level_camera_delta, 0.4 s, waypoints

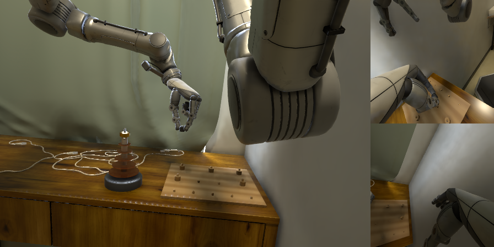R 181 -47 567, 0 100 0, 69 0 73, 104, tips 9 -10 133, 25 112 135, 7 113 135, -11 113 131. L 0 132 672, -5 99 -16, -89 3 45, 2, tips 17 -39 134, 17 -64 135, 7 -49 68, -11 -47 60. Camera 323, 1 18 98, 100 -7 0

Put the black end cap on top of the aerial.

R500500500500500500500 L404482493499501501498t501486496i502513496m500500501r500500500
